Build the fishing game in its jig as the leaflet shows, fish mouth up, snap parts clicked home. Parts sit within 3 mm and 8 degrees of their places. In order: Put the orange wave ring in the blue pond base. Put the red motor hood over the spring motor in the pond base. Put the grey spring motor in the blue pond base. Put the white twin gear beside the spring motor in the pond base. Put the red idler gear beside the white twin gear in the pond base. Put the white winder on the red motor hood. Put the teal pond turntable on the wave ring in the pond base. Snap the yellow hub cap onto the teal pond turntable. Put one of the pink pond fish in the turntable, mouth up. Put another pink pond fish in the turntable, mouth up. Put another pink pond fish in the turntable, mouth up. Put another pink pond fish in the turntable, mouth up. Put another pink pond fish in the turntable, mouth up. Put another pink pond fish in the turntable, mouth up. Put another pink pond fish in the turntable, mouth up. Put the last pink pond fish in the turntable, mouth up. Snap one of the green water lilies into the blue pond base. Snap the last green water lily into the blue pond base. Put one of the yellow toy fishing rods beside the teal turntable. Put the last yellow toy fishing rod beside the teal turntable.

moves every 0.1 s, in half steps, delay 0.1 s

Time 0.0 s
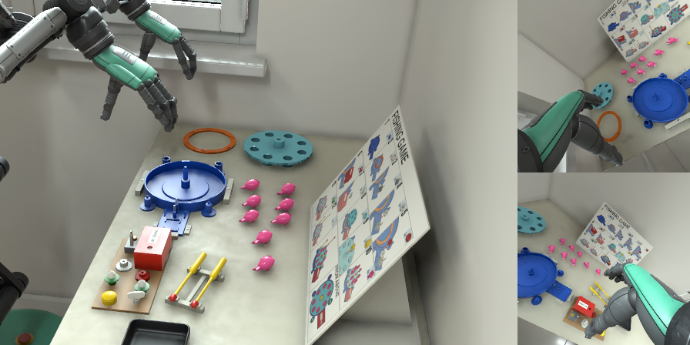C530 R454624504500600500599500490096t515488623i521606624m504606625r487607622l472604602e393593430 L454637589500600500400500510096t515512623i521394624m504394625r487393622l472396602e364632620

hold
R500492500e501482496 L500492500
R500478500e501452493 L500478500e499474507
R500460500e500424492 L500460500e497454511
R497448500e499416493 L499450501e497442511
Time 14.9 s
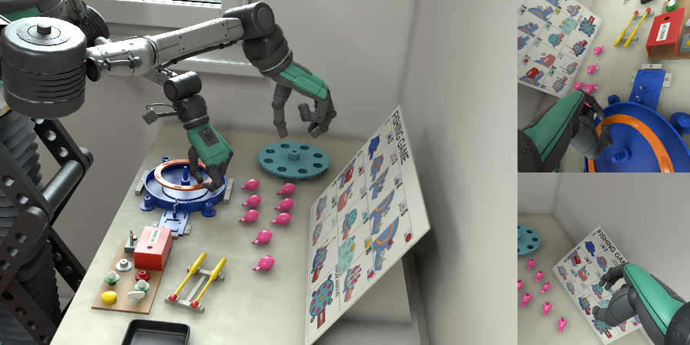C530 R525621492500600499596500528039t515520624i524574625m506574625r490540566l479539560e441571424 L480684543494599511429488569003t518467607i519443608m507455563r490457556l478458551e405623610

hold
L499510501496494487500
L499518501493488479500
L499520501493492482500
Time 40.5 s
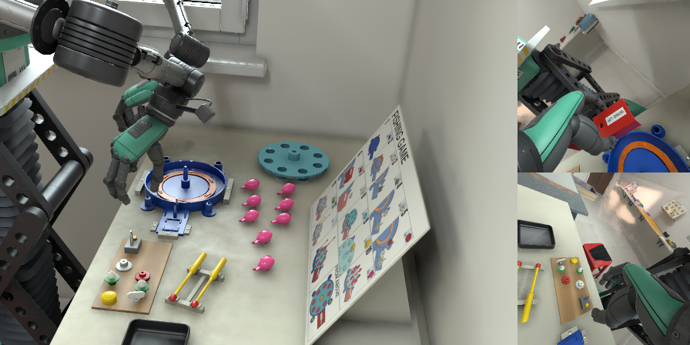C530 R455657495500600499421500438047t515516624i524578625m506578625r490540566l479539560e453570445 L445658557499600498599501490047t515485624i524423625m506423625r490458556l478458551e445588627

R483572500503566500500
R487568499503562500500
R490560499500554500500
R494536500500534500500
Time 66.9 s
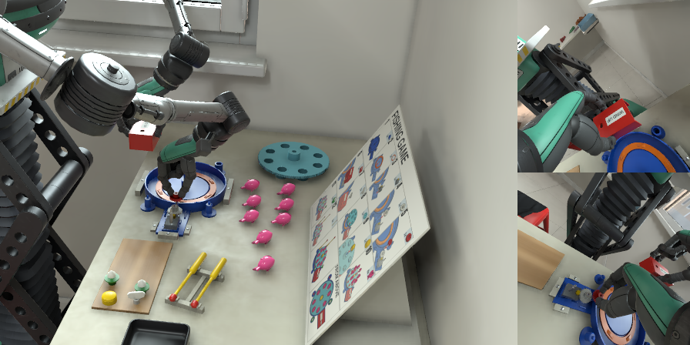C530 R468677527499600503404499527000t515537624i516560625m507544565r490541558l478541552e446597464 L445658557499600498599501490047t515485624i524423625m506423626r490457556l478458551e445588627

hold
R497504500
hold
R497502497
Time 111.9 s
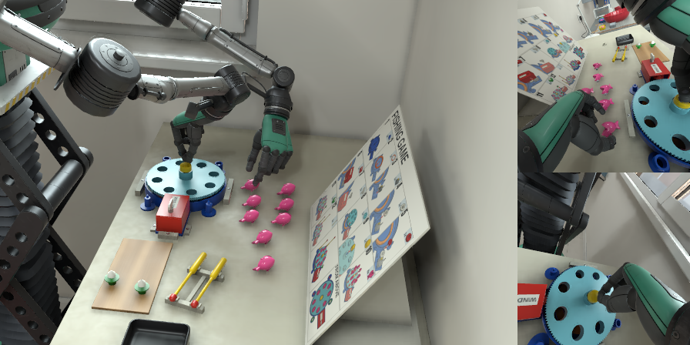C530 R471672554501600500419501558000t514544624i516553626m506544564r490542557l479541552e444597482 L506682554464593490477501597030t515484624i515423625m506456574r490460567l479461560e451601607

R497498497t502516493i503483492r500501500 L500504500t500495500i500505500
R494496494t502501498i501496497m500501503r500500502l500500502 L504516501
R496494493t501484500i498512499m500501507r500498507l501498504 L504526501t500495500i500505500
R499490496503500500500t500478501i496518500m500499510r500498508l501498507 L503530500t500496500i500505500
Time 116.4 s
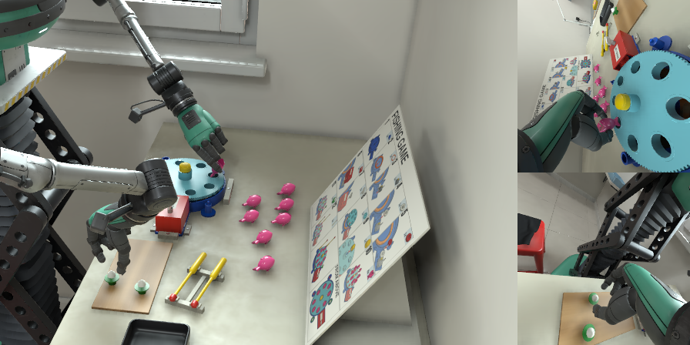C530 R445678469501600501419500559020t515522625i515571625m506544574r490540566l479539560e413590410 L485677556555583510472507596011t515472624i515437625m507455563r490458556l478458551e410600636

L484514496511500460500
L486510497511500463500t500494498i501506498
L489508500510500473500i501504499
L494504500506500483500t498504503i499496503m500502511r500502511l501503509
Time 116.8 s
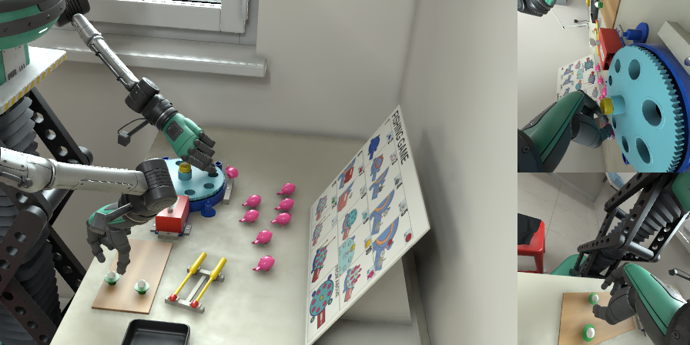C530 R445678469501600500419500559020t515522625i515571625m506544574r490540566l479539560e413590410 L483679555575564515474508596000t516462622i517446623m507455563r490457556l478458551e388611625

Lt499504503
Lt499501502i499498502r500501508
Lt500496500i500504500
L500500500t500495500
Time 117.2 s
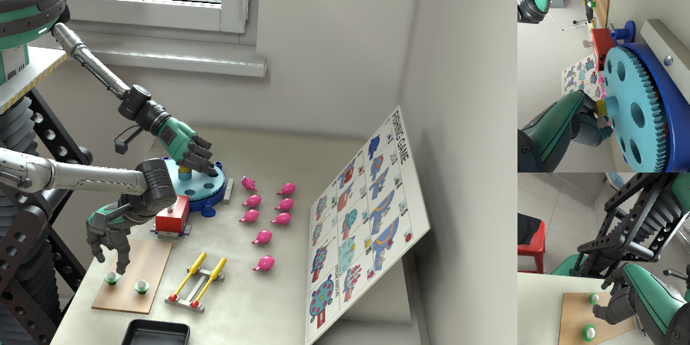C530 R445678469501600501419501559020t515522625i515571626m506544574r490540566l479539560e413590410 L482679556579558517474507596001t515465624i516442625m507457573r490460565l479461559e381614619

Lt500496500i501505500
Lt500496500
Lt500496500
Lt500497499i500504499
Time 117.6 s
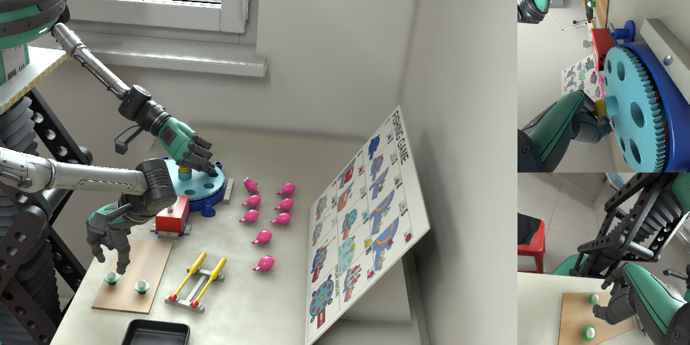C530 R445678469501600500419501559020t515522625i515571626m506544574r490540566l479539560e413590410 L482679556580558517474507596000t515460624i517447626m507457574r490459566l479461560e380614619

L500498500t501494498i501508498m500500499r500500499l500500499
L500488500499498501500t500500499i500502499
L496478499497496506500t500514501i499485502m500499500
L493470496489488517500t500526500i498472500m500500501r500500501l500500501
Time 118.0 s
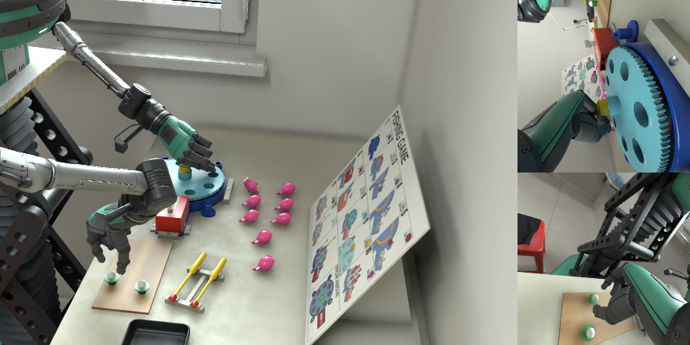C530 R445678469501600500419501559020t515522625i515571626m506544574r490540566l479539560e413590410 L482678556579559517473508596000t515461624i517448626m507457573r490459565l478461559e381614619

L490468496483480528500t500526500i499472499
L484468496478472537500
L483472494475470543500
L480476494473468547500
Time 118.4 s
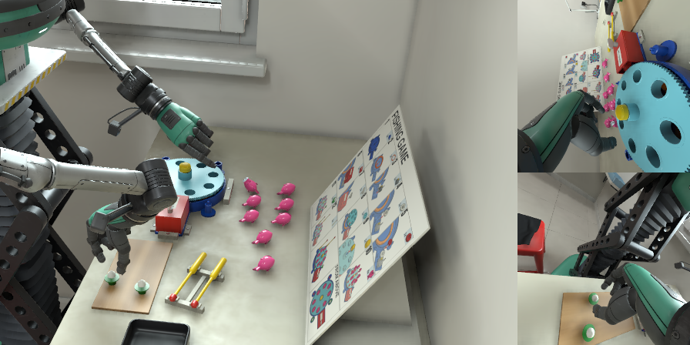C530 R445678469501600500419501559020t515522625i515571625m506544574r490540566l479539560e413590410 L479672555561577519456512589035t515488625i515418625m507457574r490459566l478461560e388609628

L480478494473468547500
L479480496472468545500
L479484496473468544500
L479492496475470543500
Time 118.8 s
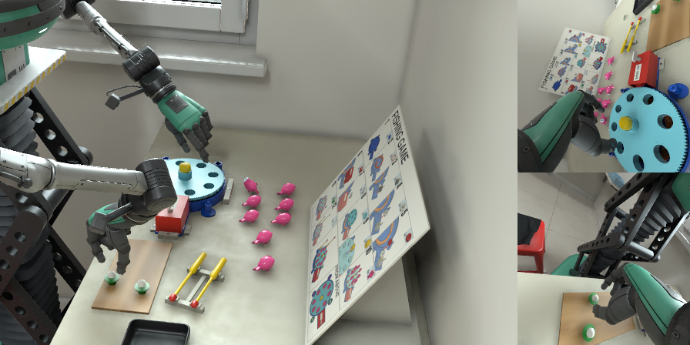C530 R445678469501600500419501559020t515522625i515571626m506544574r490540566l479539560e413590410 L473668554529595512434510574037t515489624i515418625m507457574r490459566l478461560e393607631

L482500496478472540500
L487506499483480528500
L494506500490486518500
L497506500494492509500
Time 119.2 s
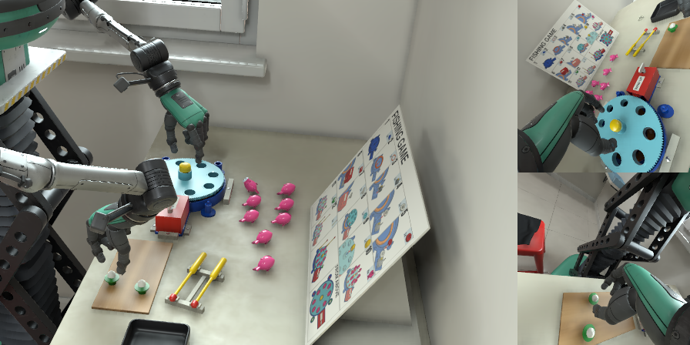C530 R445678469501600500419501559020t515522625i515571625m506544574r490540566l479539560e413590410 L469669553503600501420502560037t515489624i515418625m507457574r490459566l478461560e395607631

L500502500497498503500
L500502500499500501500
hold
hold
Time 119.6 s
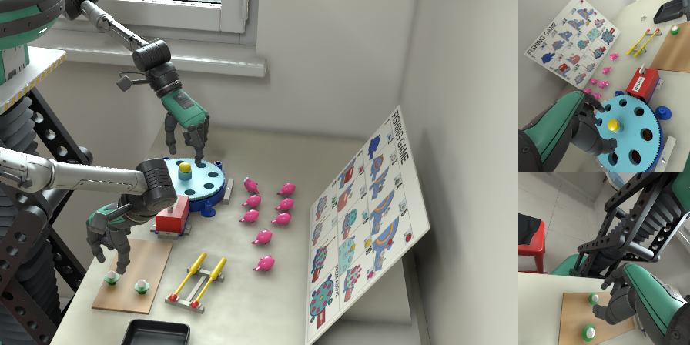C530 R445678469501600500419501559020t515522625i515571625m506544574r490540566l479539560e413590410 L469670552500600499419501558037t515489624i515418625m507457574r490459566l478461560e395607631

hold
L501508499501500501500t500495500i500505500
L503518497t500494500
L501528499i500505500
L500532500t500496500i500505500
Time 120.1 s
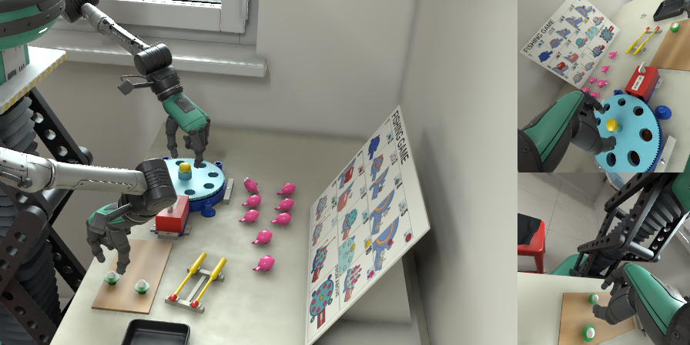C530 R445678469501600500419501559020t515522625i515571626m506544574r490540566l479539560e413590410 L469672552499600500419500558030t515484624i515422625m507457574r490459566l478461560e396608630

L500530500t500497500
L500524500t500496500i500504500
L500516500t500496500i500504500
L500510500t500496500i500504500
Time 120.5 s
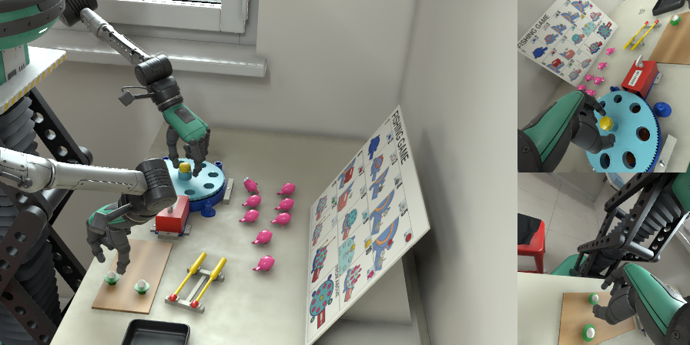C530 R445678469501600500419501559020t515522625i515571626m506544574r490540566l479539560e413590410 L469678552499600500419500558024t515480624i515427625m507457574r490459566l478461560e395610628

L500504500t500496500i500504500
Lt500496500i500504500
Lt500495500i500504500
Lt500495500i500504500
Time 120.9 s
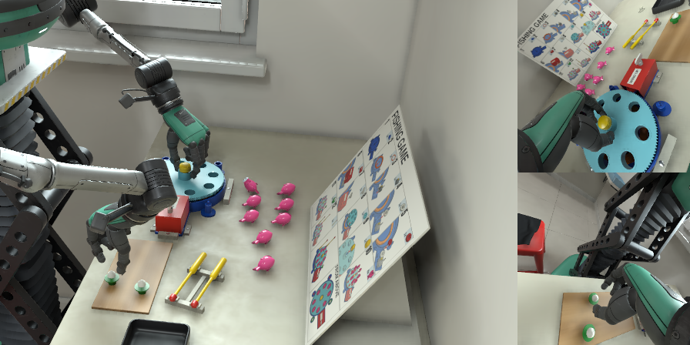C530 R445678469501600500419501559020t515522625i515571626m506544574r490540566l479539560e413590410 L469679552499600500419500558016t515476625i515432625m507457574r490459566l478461560e395610628

L500500500500494500500t500495500i500504500
L500500500500490500500t500498499i500502499
Lt501494498i501506498m500500499r500500498l501500498
Lt501489497i501510497m500500497r500500497
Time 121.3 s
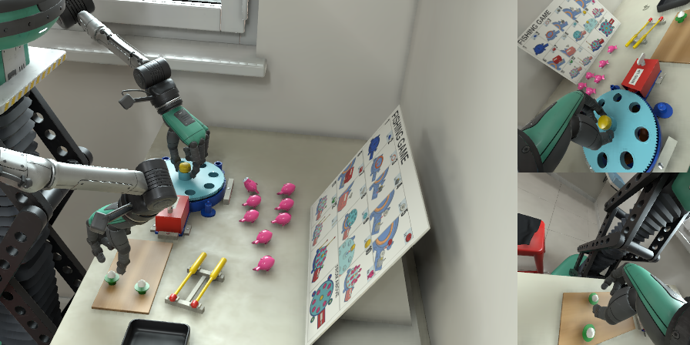C530 R445678469501600500419501559020t515522625i515571626m506544574r490540566l479539560e413590410 L469679552499600500417500555014t515474625i515433625m507457574r490459566l478461560e394611627

Lt501488497r500500497l501500497
L500498500m500500497r500500497
Lm500500497r500500497l501500497
Lm500500497r500500497
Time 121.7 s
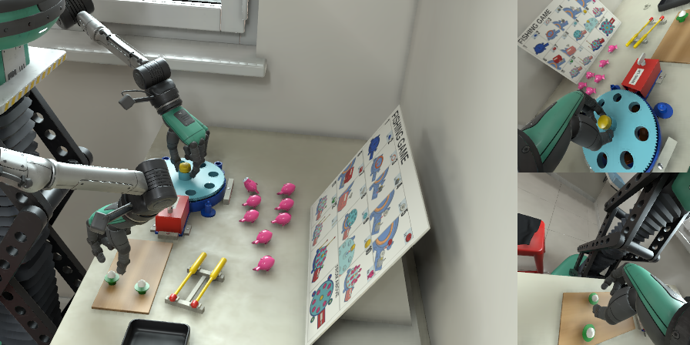C530 R445678469501600500419501559020t515522625i515571626m506544574r490540566l479539560e413590410 L469679552499600500416500555012t515473624i515434625m507457570r490460562l479461557e393611626

Lm500500497r500500497l500500498
L500498500500498500500i502510498m500500497r500499497l500500498
L500498500500496500500
L500500500500496500500t501490498m500500497r500499498l500499498
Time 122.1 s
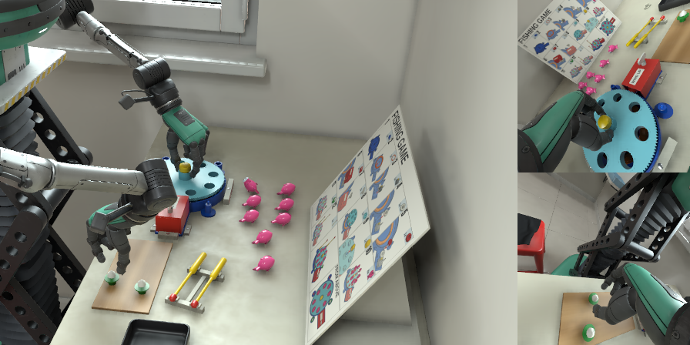C530 R445678469501600500419501559020t515522625i515571626m506544574r490540566l479539560e413590410 L469679552499600500416500554012t515472624i516434625m507457566r490459559l479461554e393611626

hold
hold
L500498500500496500500m500499499r500499499l500499499
L500498500500494500500
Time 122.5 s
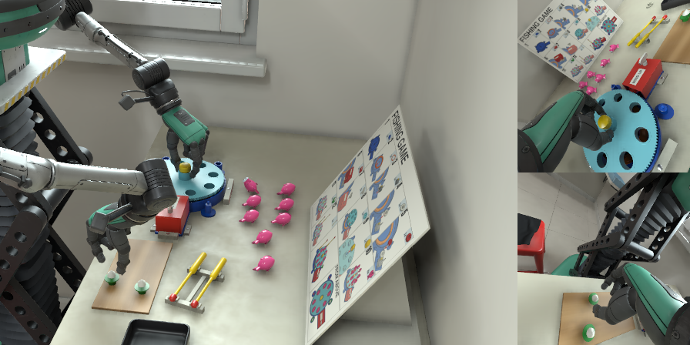C530 R445678469501600500419501559020t515522625i515571625m506544574r490540566l479539560e413590410 L469679552499600500415500553012t515473624i516434625m507457564r490459557l479460552e392612626

hold
Lm500499499r499499499l500499499
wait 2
Lt500495499i500505499
Lt499500500i500501500r501500500
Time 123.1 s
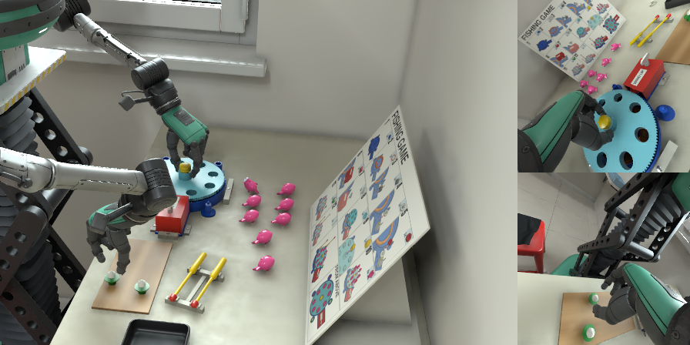C530 R445678469501600500419501559020t515522625i515571625m506544574r490540566l479539560e413590410 L469679552499600500414500551013t515473624i516434625m507455563r490457556l478458551e391612625

Lt500501500i500499500l500501500
Lt500501500i500498500
Lt500502500i500498500
Lt500503500i500497500
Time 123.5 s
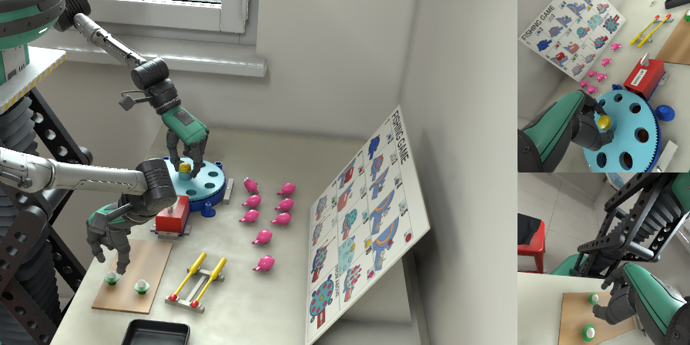C530 R445678469501600500419501559020t515522625i515571625m506544574r490540566l479539560e413590410 L469679552499600500414500551016t515474624i516432625m507455563r491457556l478459551e392612625

Lt500508500i500492500m500501505r500502504l500500503
Lt501508500i500492500m500501506l501501503
Lm500500506r500503504l501501506
Lm499500506r499501505l501500504
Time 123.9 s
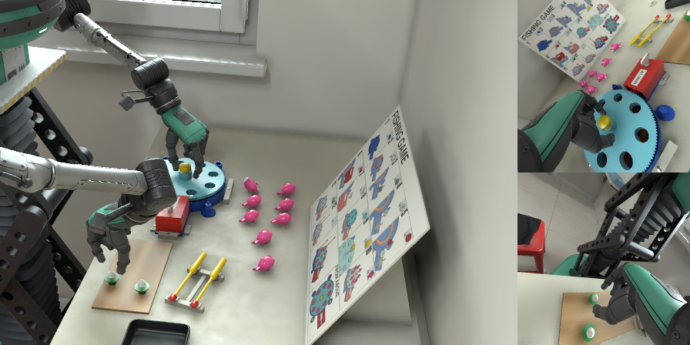C530 R445678469501600500419501559020t515522625i515571625m506544574r490540566l479539560e413590410 L469679552499600500414500551026t515481624i516425626m507456567r491459559l478460553e392612625

Lt500501500m499501505l500500502
Lm500501504r500499503l500500502
L500498500r500500502
L500492500r500500502
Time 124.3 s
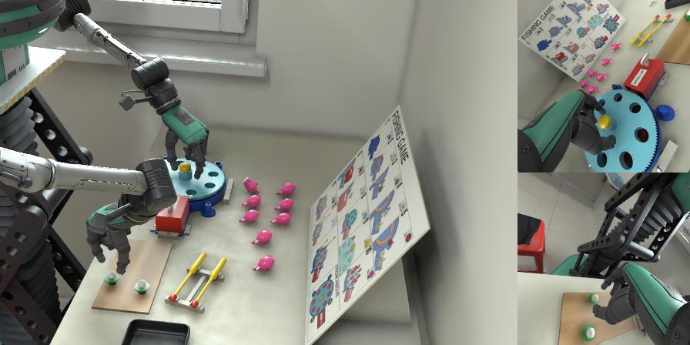C530 R445678469501600500419501559020t515522625i515571626m506544574r490540566l479539560e413590410 L469679552499600500414500551029t515484624i516423626m506457573r490460564l478460557e392612625

L500482500l500500501
L500474500
L513460498503496500500
L535446498508488497500l501501501
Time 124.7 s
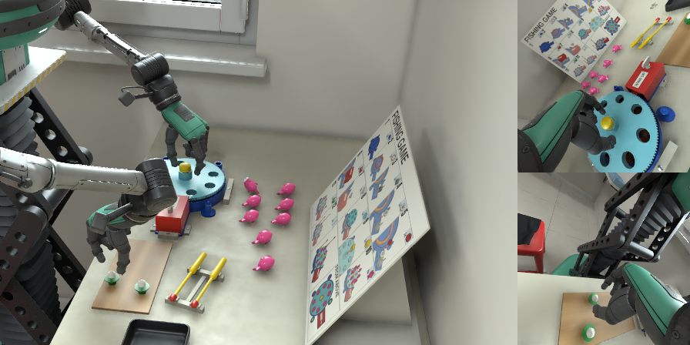C530 R445678469501600500419501559020t515522625i515571626m506544574r490540566l479539560e413590410 L469676552500600500414500551029t515484624i516423626m506457574r490460566l478460559e392612626

L566450498516476496500
L596472499523466494500
L615496498527460493500
L619514496530458493500i499500500
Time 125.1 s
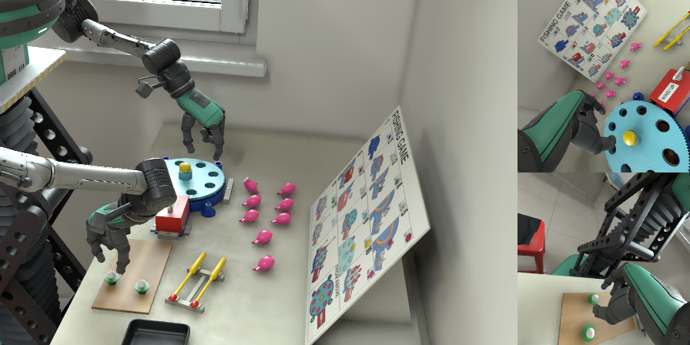C530 R445678469501600500419501559020t515522625i515571625m506544574r490540566l479539560e413590410 L482667553501599510407497536029t515484624i516423626m507457574r490460566l479461560e399619617

L605534494530458493500
L579558494528462491500
L549564495523470491500
L524550498514480494500
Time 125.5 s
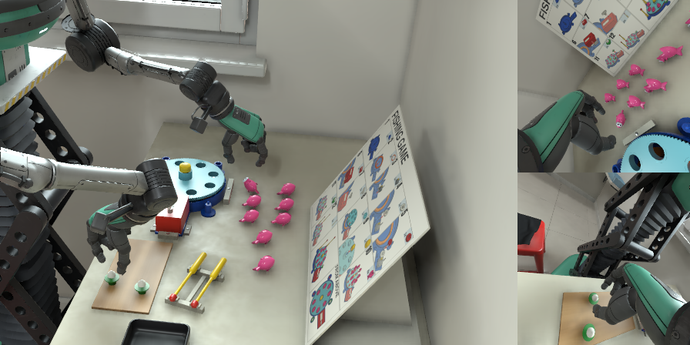C530 R445678469501600500419501559020t515522625i515571626m506544574r490540566l479539560e413590410 L503674552499595530400497507029t515484624i515423625m507457574r490460566l479461560e414626595

L507530499507490496500
L500516500503496497500
hold
L499502501
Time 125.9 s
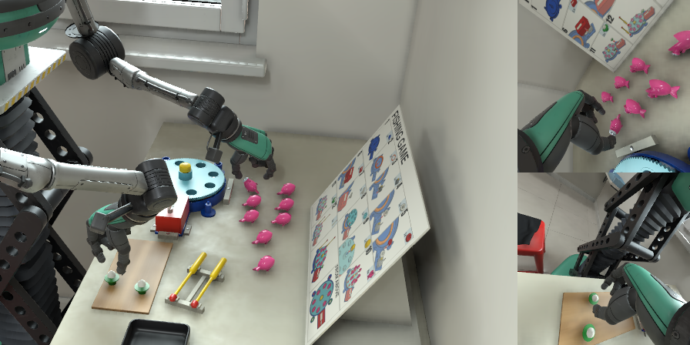C530 R445678469501600500419501559020t515522625i515571626m506544574r490540566l479539560e413590410 L506681552498593537400499497029t515484624i515423625m507457574r490460566l479461560e417627589

hold
hold
hold
L499492501496494499500
L499484501490488496500
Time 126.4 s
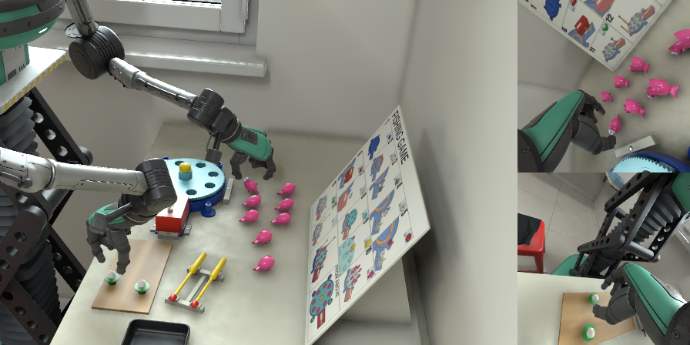C530 R445678469501600500419501559020t515522625i515571625m506544574r490540566l479539560e413590410 L506681552499593537400500497029t515484624i515423625m507457574r490460566l479461560e417627589

L499480504479476490500e486502506
L499480507467466485500
L494488511459456482500
L492498514455452481500e458506506
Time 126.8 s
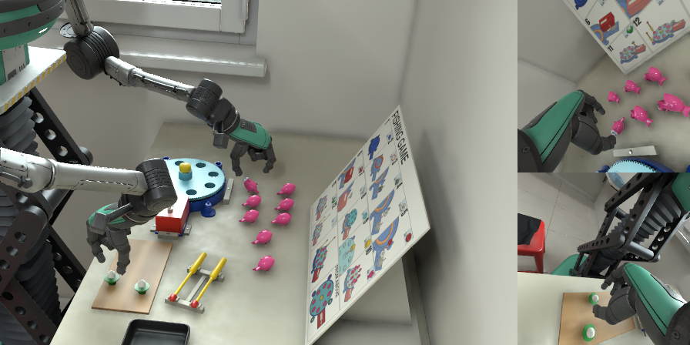C530 R445678469501600500419500559020t515522625i515571625m506544574r490540566l479539560e413590410 L506678553501598519403505477029t515484624i515423625m507457574r490460566l479461560e414628589

L492508514453450479500e462502513
L493514513455450478500e462502507
L494518509456452479500e469500509
L496518504462458482500e473502504
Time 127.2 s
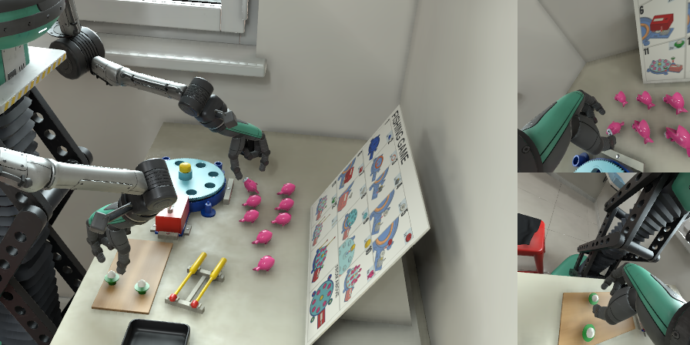C530 R445678469501600500419501559020t515522625i515571626m506544574r490540566l479539560e413590410 L505680555515598488419505442029t515484624i515423625m507457574r490460566l479461560e406628591

L497512503473470487500e483500503
L497508500483482492500e492500503
L499502501490490496500
L499502501
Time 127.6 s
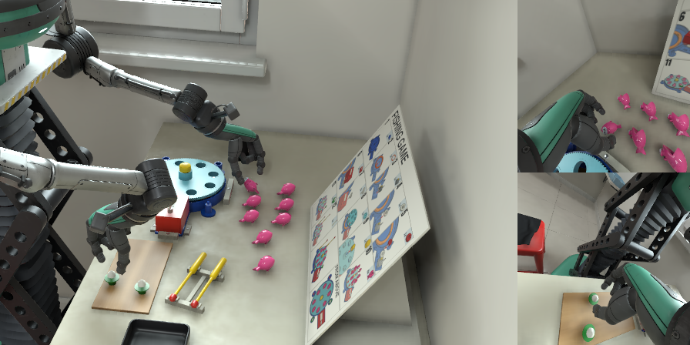C530 R445678469501600500419501559020t515522625i515571626m506544574r490540566l479539560e413590410 L505682555526593475432500427029t515484624i515423625m507457574r490460566l479461560e402628592

L500500500
hold
hold
L500508500501520499500t500497500i500503500
L500516500501536499500t500495500i500505500
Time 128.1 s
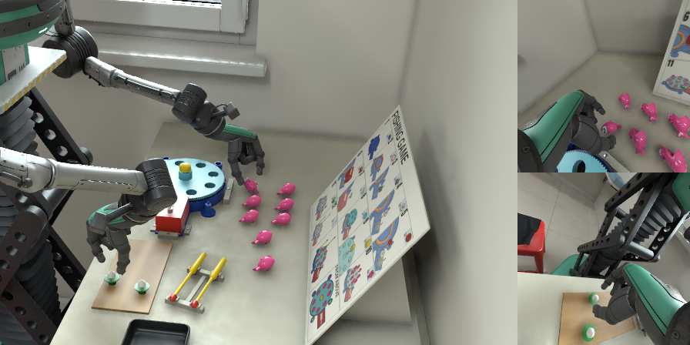C530 R445678469501600500419501559020t515522625i515571625m506544574r490540566l479539560e413590410 L505682555527593474433499426029t515484624i515423625m507457574r490460566l479461560e401628592

L499522501500528500500t500495500i500506500
L499520501t500495500i500506500
L500514500500502500500t500496500i500506500
Lt500496500i500506500
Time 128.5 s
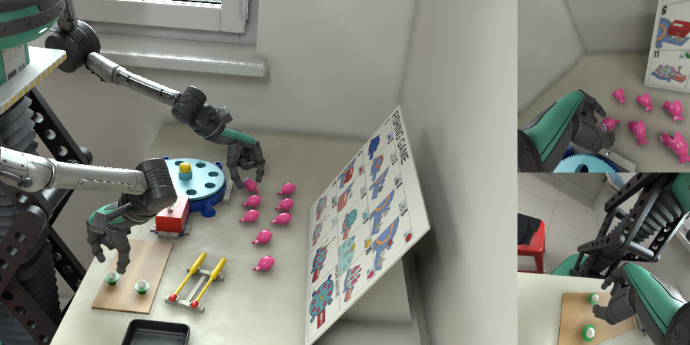C530 R445678469501600500419501559020t515522625i515571626m506544574r490540566l479539560e413590410 L504686554522593470421499439021t515478625i515429626m507457574r490460566l479461560e402627597

Lt500496500i501506500
Lt500495500i501506500
Lt500495500i501506500
Lt500499500i500502500
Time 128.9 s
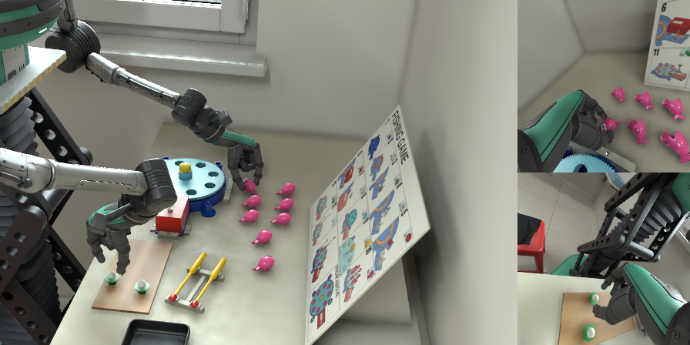C530 R445678469501600501419501559020t515522625i515571625m506544574r490540566l479539560e413590410 L504687554522593470421500439012t515474625i516436626m507457574r490460566l479461560e402627597

Lt500496499i500505498l500500499
Lt500491498i501509497m500500497r500500497l500500498
Lt501488496i502512496l501500497
Lt501488497m500500497r500500497
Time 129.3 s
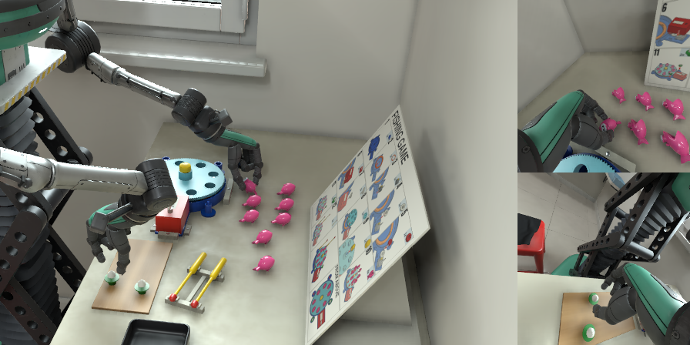C530 R445678469501600500419501559020t515522625i515571625m506544574r490540566l479539560e413590410 L504687554522593470421500439011t515473625i515438625m507457573r490460565l479461559e402627597

Lt501488497i502512496m500500497r500500497l501499497
L499496499m500500497r500500497
L497486500m500500497r500500497l500500498
L490472501501500501500m500500497r500499497l500500498
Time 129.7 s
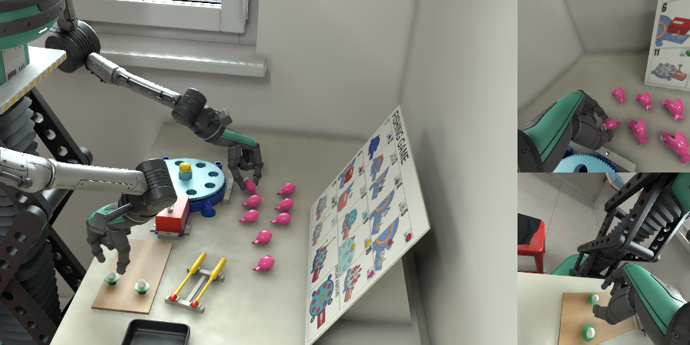C530 R445678469501600500419501559020t515522625i515571625m506544574r490540566l479539560e413590410 L504686554522593470421500439009t515472624i516438625m507457569r490460561l479460555e402627597

L472456506513506507500
L455444506526512517500m500500497r500499498l500499498e497492528
L443446506538518524500
L441454506545522528500
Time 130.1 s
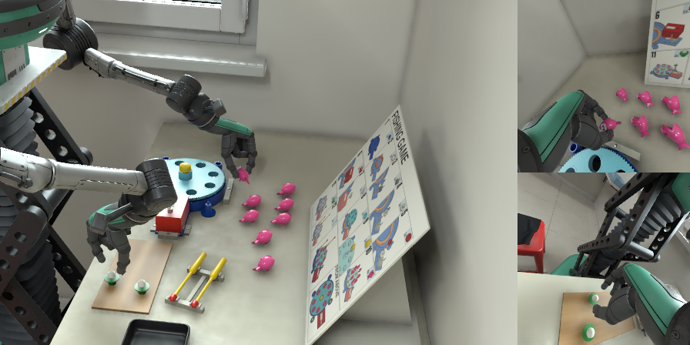C530 R445678469501600500419501559020t515522625i515571626m506544574r490540566l479539560e413590410 L499678555516596478419501442010t515472624i516438625m507456566r490459558l479460553e400626600

L441468506548522528500m500499498r500499499l500499499
L443482506544520527500
L460498503531516520500
L479508502518510513500r499499499
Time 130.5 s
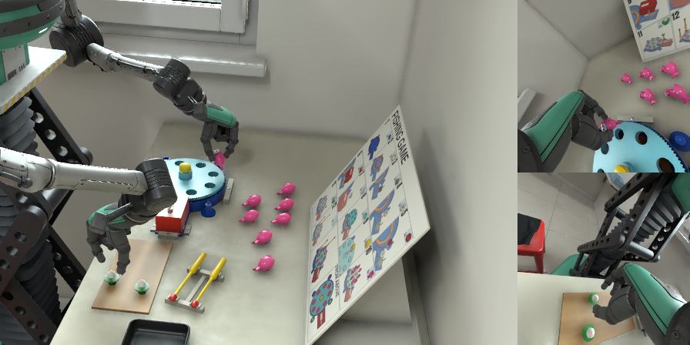C530 R445678469501600500419501559020t515522625i515571626m506544574r490540566l479539560e413590410 L486671558497600508411501455010t515472624i516438625m507456563r490458557l478459551e403626602

L493508501510504507500
L499504499504502504500
hold
hold
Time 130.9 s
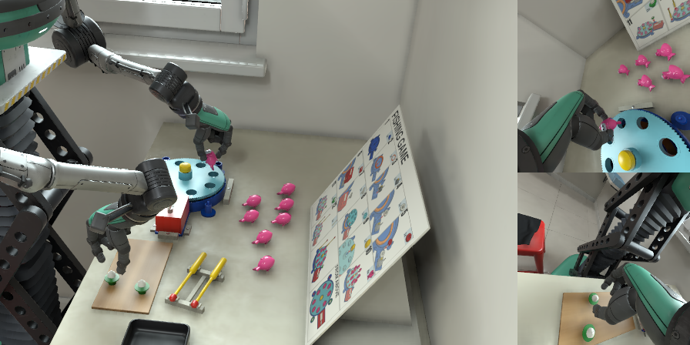C530 R445678469501600500419501559020t515522625i515571626m506544574r490540566l479539560e413590410 L483672558492598518409499460010t515472624i516438625m507455563r490458556l478458551e405626601

hold
L510494504
L524492510497498497500
L550500521486494492500
L571514531473488485500
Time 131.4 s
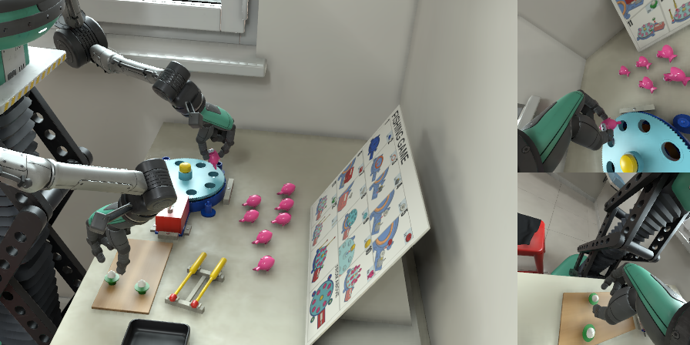C530 R445678469501600500419501559020t515522625i515571625m506544574r490540566l479539560e413590410 L484672559491598518408499460010t515472624i516438625m507455563r490458556l478458551e406626601

L582526539462482476500e502494518
L584536540455478472500e497494517
L577544539455478472500
L564546532457480475500
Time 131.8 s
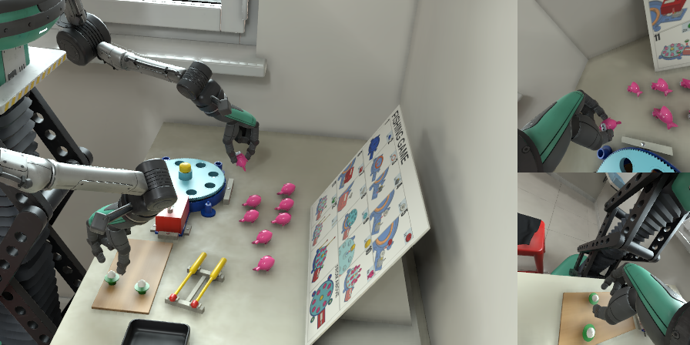C530 R445678469501600500419501559020t515522625i515571626m506544574r490540566l479539560e413590410 L502677565505600493414501449010t515472624i516438625m507455563r490458556l478458551e407625604

L541538521469484480500
L521526513480490486500
L507516504490496493500
L501508501494498497500
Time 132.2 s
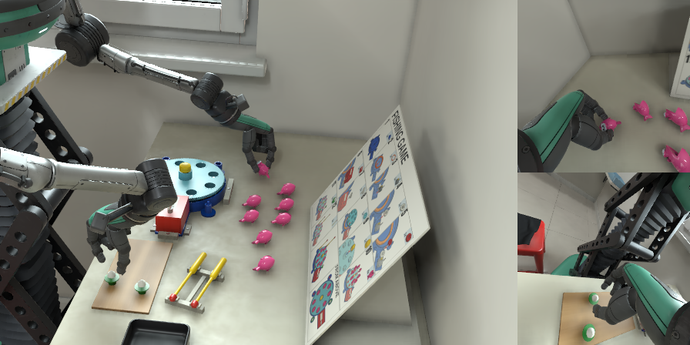C530 R445678469501600500419501559020t515522625i515571626m506544574r490540566l479539560e413590410 L512684569520594473420499440010t515472624i516438625m507455563r490458556l478458551e406625603

L500506500
L500506500
L500506497
hold
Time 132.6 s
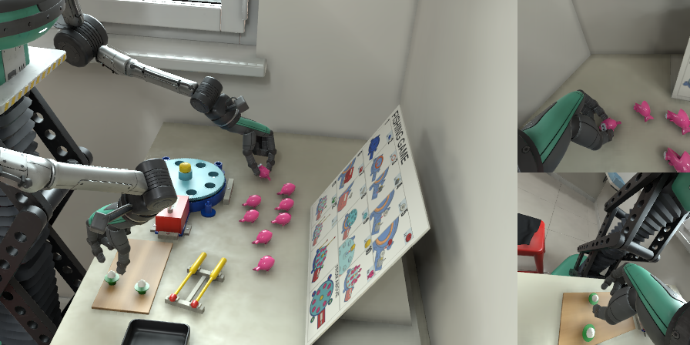C530 R445678469501600500419501559020t515522625i515571626m506544574r490540566l479539560e413590410 L512686570522593470421499439010t515472624i516438625m507455563r490458556l478458551e405625603

L500502500
hold
hold
hold
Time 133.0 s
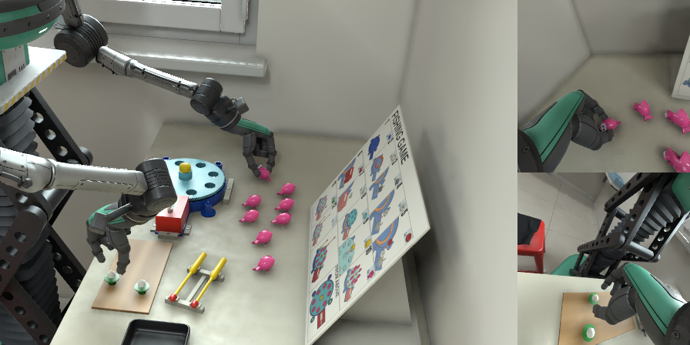C530 R445678469501600500419501559020t515522625i515571625m506544574r490540566l479539560e413590410 L512687569522593470421499439010t515472624i516438625m507455563r490458556l478458551e405625602

Lt501494499i500506499
Lt499500500i500501500
Lt500501500i500499500
Lt500501500i500499500
